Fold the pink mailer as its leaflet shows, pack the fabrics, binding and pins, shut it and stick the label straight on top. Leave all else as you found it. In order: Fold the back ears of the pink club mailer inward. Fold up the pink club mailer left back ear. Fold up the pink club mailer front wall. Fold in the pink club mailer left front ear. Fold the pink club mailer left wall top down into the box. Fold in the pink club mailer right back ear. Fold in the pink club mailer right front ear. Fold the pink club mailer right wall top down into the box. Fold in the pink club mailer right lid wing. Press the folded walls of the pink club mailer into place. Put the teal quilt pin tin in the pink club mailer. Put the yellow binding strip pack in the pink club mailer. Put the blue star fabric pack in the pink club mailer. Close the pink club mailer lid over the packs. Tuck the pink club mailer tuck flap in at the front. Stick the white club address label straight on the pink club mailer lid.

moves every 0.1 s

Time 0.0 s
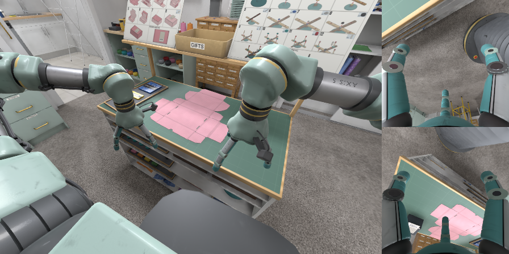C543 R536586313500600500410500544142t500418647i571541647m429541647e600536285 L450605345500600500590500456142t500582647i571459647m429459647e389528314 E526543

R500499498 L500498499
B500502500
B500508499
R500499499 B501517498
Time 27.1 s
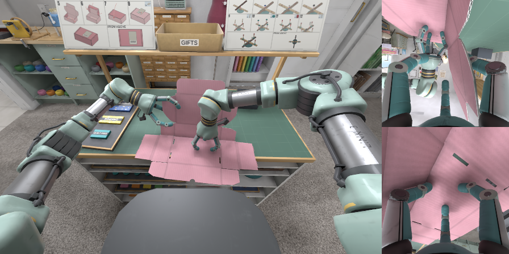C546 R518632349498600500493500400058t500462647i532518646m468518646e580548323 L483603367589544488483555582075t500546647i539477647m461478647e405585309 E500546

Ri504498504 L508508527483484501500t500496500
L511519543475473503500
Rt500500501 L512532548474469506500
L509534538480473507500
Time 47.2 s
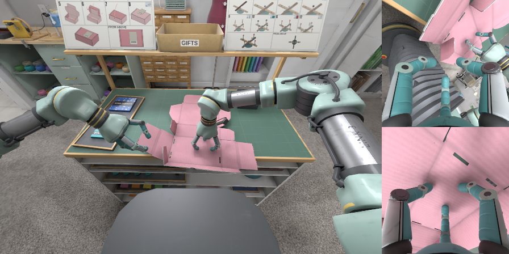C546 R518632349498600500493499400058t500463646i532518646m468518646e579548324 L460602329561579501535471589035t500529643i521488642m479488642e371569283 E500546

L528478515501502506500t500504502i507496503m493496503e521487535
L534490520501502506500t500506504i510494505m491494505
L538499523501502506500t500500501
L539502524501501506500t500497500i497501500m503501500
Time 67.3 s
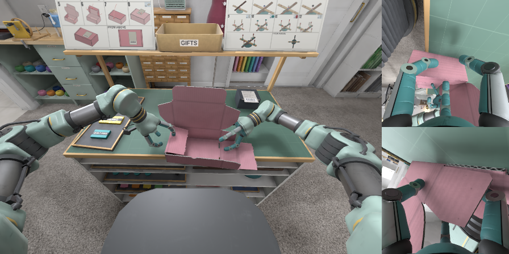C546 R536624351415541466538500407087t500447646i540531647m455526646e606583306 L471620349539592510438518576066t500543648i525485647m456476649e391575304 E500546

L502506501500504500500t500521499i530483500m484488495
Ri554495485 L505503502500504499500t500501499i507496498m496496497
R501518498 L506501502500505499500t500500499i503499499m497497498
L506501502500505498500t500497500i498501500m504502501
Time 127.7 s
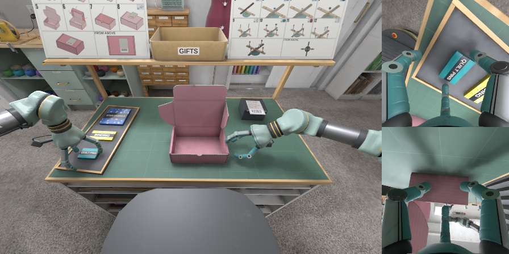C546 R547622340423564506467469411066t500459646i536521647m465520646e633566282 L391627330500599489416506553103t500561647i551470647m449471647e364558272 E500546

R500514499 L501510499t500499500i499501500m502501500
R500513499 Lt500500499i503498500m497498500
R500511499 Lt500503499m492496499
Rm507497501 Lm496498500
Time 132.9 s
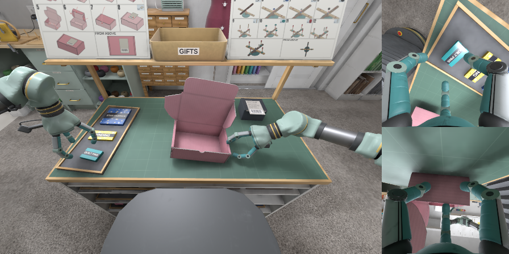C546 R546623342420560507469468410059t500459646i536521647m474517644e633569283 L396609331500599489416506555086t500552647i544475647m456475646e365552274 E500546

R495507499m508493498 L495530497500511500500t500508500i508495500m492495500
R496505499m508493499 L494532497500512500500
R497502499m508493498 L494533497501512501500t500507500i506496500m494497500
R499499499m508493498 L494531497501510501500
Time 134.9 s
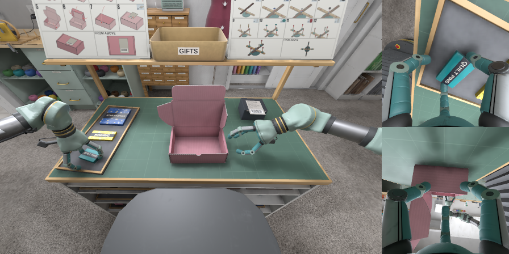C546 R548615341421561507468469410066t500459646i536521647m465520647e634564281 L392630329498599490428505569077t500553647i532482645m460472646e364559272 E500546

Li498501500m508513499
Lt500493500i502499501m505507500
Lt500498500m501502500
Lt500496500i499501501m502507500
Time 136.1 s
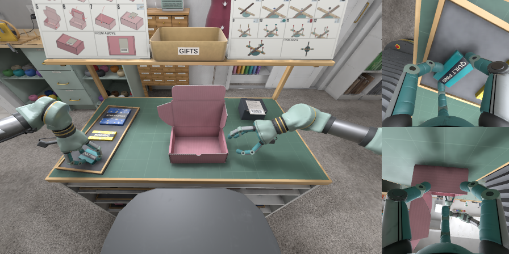C546 R548616341421561507468469410066t500459646i536521647m465520647e634564281 L392630329498599490428505569058t500551646i511494639m466468646e364559272 E500546

Lt500491500i510494505m501519499
Lt500490499i507496502m503517498
Lt500487498i500500499m510517497
Lt500480497i491505495m520519494
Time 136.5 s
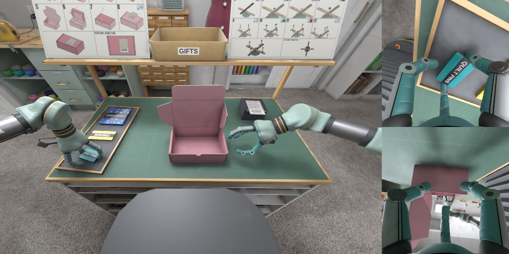C546 R548616341421561507468469410066t500459646i536521647m465520647e634564281 L392630329498599490428505569068t500553647i521488644m459472647e364559272 E500546

Lt500474496i484509492m529523491
Lt500476496i488507494m527523491
Lt500478496i496502498m521525493
Lt500483498i505497503m512524496
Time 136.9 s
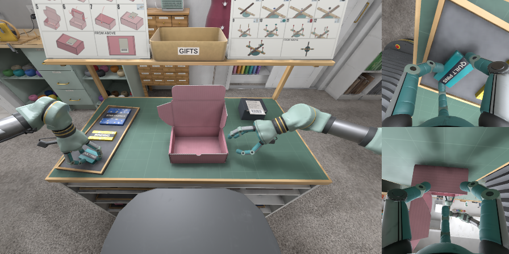C546 R548616341421561507468469410066t500459646i536521647m465520647e634564281 L392630329498599490428505569057t500551646i510494638m464469646e364559272 E500546

L500496499t500488499i510494505m506521498
L500492499t500491500i512492506m503519499
L500487499i508496503m504517498
L501482499t500486499i500501500m511518497
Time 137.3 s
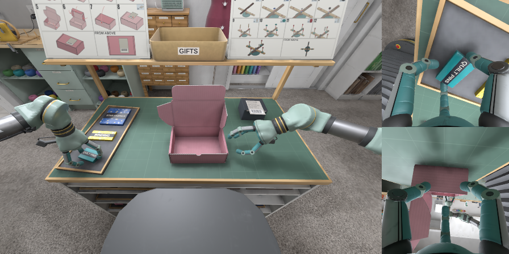C546 R548616341421561507468469410066t500459646i536521647m465520647e634564281 L392629329498599490428505569069t500553647i521488644m459473647e364559272 E500546

L501479499t500479497i489506495m521520494
L501478499t500471495i481511490m531525489
L500483499t500473495i486508492m530525490
Lt500476496i495503498m523526492
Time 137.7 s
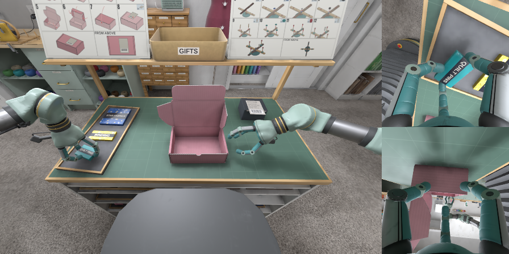C546 R548616341421561507468469410066t500459646i536521647m465520647e634564281 L393623329498599490428505569057t500552647i509495638m463470646e364556271 E500546

L500495499t500481497i503498502m515525494
Lt500485498i507495504m510522496
Lt500488499i510493505m506520498
Lt500489499i509495504m505518498
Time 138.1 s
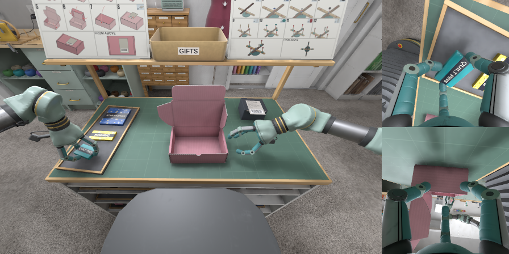C546 R548616341421561507468469410066t500459646i536521647m465520647e634564281 L392622329498599490428505569063t500553646i515491642m461471646e364556271 E500546

L502493500t500489499
L507477500i502499500m509516498
L515462500501498500500m510515498
L526455502501496500500
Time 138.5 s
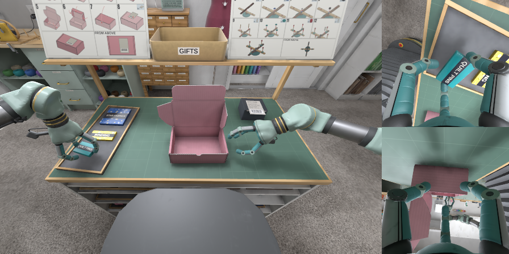C546 R548616341421561507468469410066t500459646i536521647m465520647e634564281 L394616329498599490428505569068t500553646i520488643m459473647e364554272 E500546

L536459505502494500500
L545472509502494500500
L551485511502493500500
L555494513502493500500
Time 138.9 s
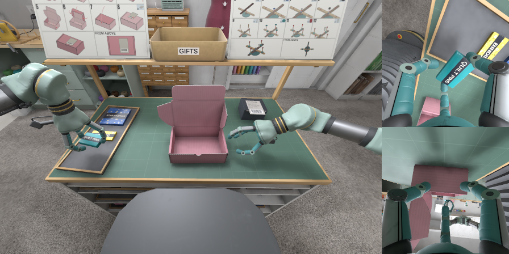C546 R548616341421561507468469410066t500459646i536521647m465520647e634564281 L407606332498600493423503564068t500553646i520488643m459473647e368551279 E500546

L557498513502493500500m511513498
L557498514503493500500
L557499513503493499500e530502538
L557499514503493499500
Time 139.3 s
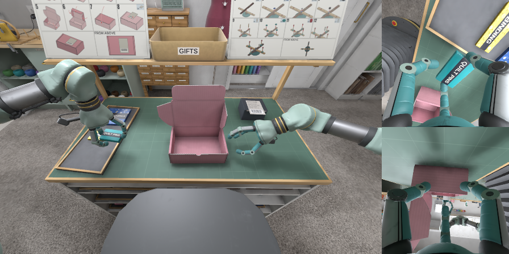C546 R548616341421561507468469410066t500459646i536521647m465520647e634564280 L426606337498600495418501558068t500553646i520488643m459472647e376552291 E500546

L557499513503493499500
L557498514503493499500
L557499514503493499500
L557499514503493499500
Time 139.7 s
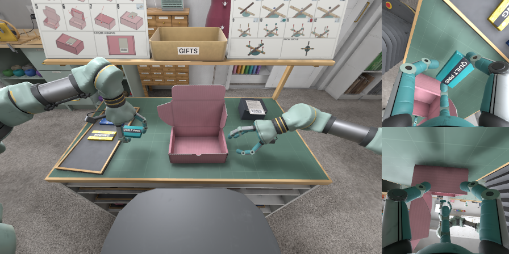C546 R548615341421561507468469410066t500459646i536521647m465520647e634564280 L445606342499600498414501551068t500553646i520488643m459472647e387553303 E500546

L557499513503493500500
L556498512503492500500m511512498
L557499511503493500500
L557499509
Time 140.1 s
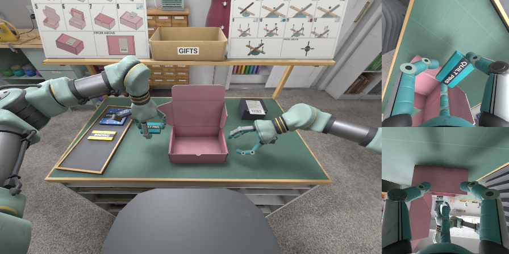C546 R548615341421561507468469410066t500459646i536521647m465520647e634564280 L464606346499600501410499543068t500553646i520488643m459472646e402554314 E500546

L557499507501498499500
L557498505
L557498504
L558498503
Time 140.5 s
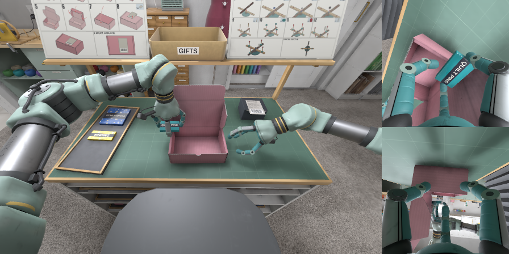C546 R548615341421561507468469410066t500459646i536521647m465520647e634564280 L483606349500600501409499542067t500553646i520488643m460471646e418555321 E500546

L558500503
L557503503
L553510503
L541524502
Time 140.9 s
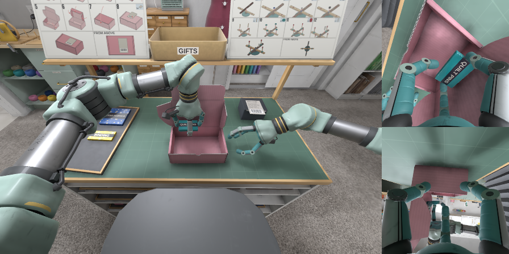C546 R548615341421561507468469410066t500459646i536521647m465520647e634564280 L502607350500600501409499542067t500553646i520488643m460471646e436555325 E500546

L527538501
L513549500
L505550500
L500539499e504532496
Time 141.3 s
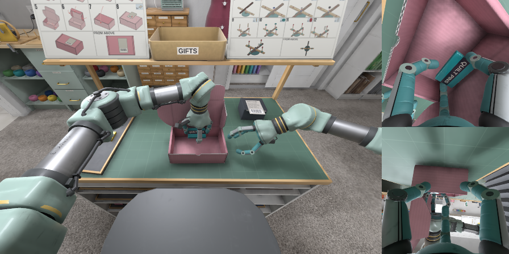C546 R548615341421561507468469410066t500459646i536521647m465520647e633564280 L509619351500600501409499542067t500553646i520488643m460471646e443564325 E500546

L499526499m511512498
L499515498
L499512499
L499511499
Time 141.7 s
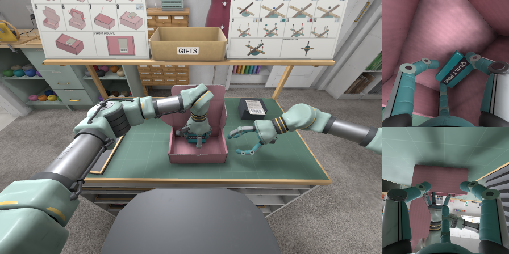C546 R548615341421561507468469410066t500459646i536521647m465520647e634564280 L509629351500600501409499542067t500552646i520488643m460471646e443571324 E500546

L499510499
hold
hold
hold
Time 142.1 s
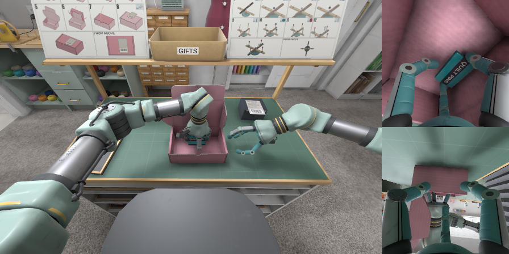C546 R548616341421561507468469410066t500459646i536521647m465520647e634564280 L509632351500600502409499542067t500552646i520488643m461471646e443573324 E500546

L499499499
hold
hold
L498499499
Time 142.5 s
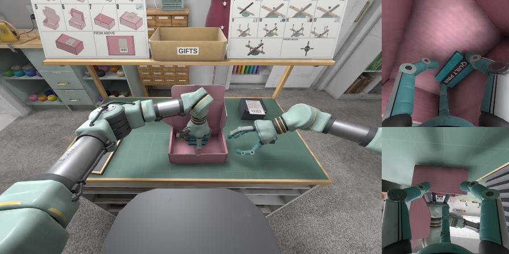C546 R548616341421561507468469410066t500459646i536521647m465520647e634564280 L509632351500600502409499542067t500552646i520488643m461471646e443573324 E500546

L497499499
hold
hold
L499499499
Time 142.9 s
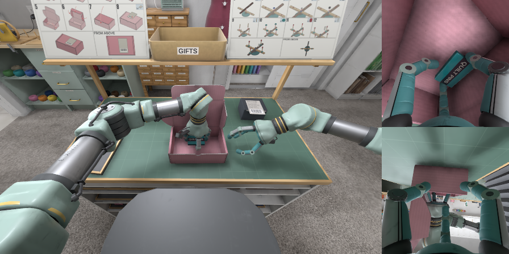C546 R548615341421561507468469410066t500459646i536521647m465520647e634564280 L509632351500600502409499542067t500552646i520488643m461471646e443573324 E500546

hold
Lt500490499m511510498
Lt500495500m505506500
Lt500501500m499500500
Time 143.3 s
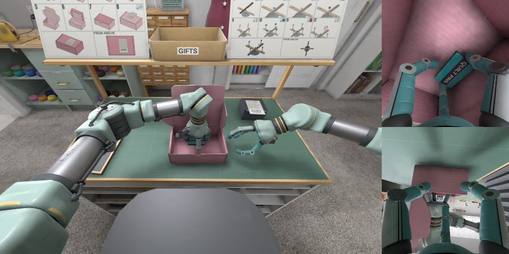C546 R548615341421561507468469410066t500459646i536521647m465520647e634564280 L508632351500600502409499542067t500552646i520488643m462470646e443573324 E500546

Lt500502500i502499500m498500500
Lt500503500i503498500m497500500
Lt500504500i504498500m496499500
Lt500508500i514492502m491498500
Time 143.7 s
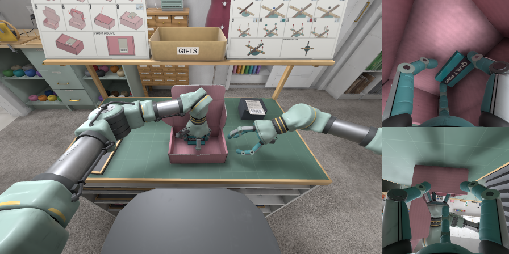C546 R548615341421561507468469410066t500459646i536521647m465520647e634564280 L509632351500600502409499542075t500557646i523486643m458469646e443573324 E500546

Lt500510500i525486503m489498500
Lt500505500i525486503m492501500
Lt500499500i518490501
Lt500496500i512493500m499502500
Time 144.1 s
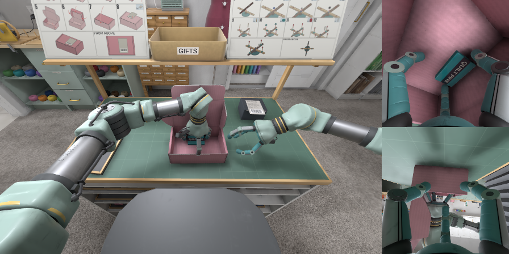C546 R548615341421561507468469410066t500459646i536521647m465520647e634564280 L509632351500600502409499542103t500562646i548472647m448469646e443573324 E500546

Li509495499
Li507496499
Li504498500
Li499501500
Li497502500
hold
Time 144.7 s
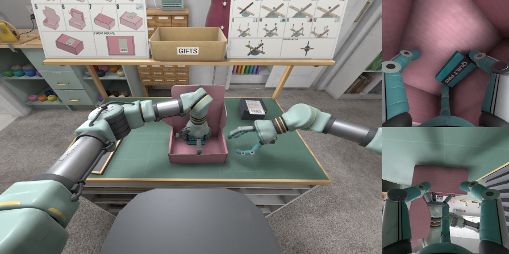C546 R548615341421561507468469410066t500459646i536521647m465520647e634564280 L509632351500600502409499542105t500560646i553469646m448470646e443573324 E500546

L499493499
L499483499
L499467499
L500451498
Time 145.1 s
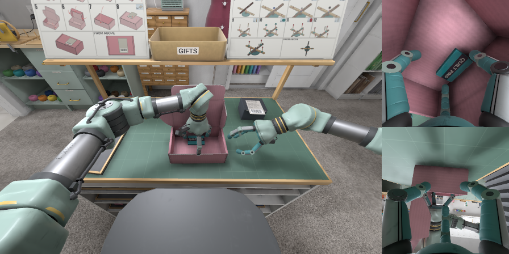C546 R548616341421561507468469410066t500459646i536521647m465520647e634564280 L509626351500600502409499542104t500560646i552470646m448470646e443570324 E500546

L495442495
L488441489
L476451481
L463465473
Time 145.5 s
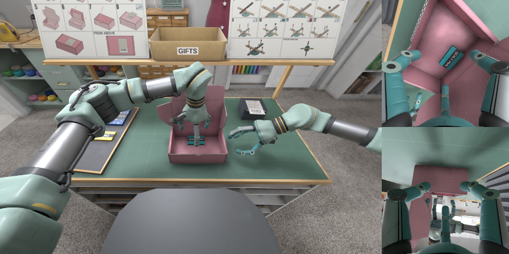C546 R548616341421561507468469410066t500459646i536521647m465520647e633564280 L504609347500600502409499542104t500560646i552470646m448470646e439558325 E500546

L463480474
L474490482
hold
R500499499
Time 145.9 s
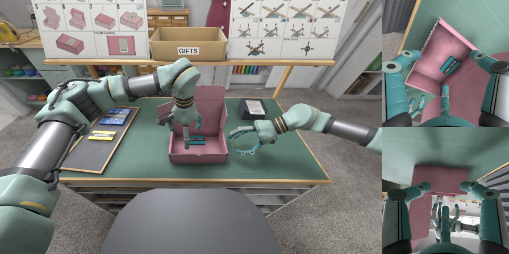C546 R548615341421561507468469410066t500459646i536521647m465520647e634564280 L497605342500600502409499541104t500560646i552470646m448470646e429555324 E500546

hold
hold
Lm499500500
Lt500509500i508495500m492496500
Lt500527495i523487496m477487496
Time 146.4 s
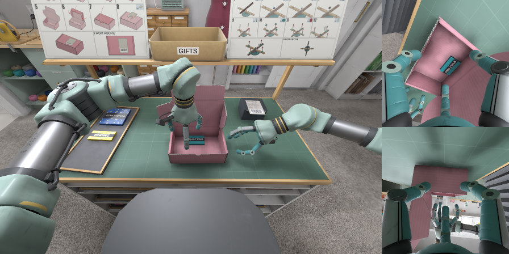C546 R548616341421561507468469410066t500459646i536521647m465520647e634564280 L496605342500600502409499542108t500562646i554469646m446469646e429555324 E500546

Lt500540487i536479488m464480488
Lt500537483i535480483m465480483
Lt500523486m477487485
Lt500511492i510494491
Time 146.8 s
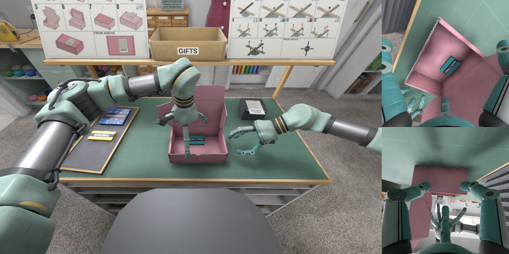C546 R548616341421561507468469410066t500459646i536521647m465520647e634564280 L496605342500600502409499542142t500601634i590448634m411449635e429555324 E500546

Lt500504495
Lt500501497
hold
L494499499t500500499i499500501m501500501
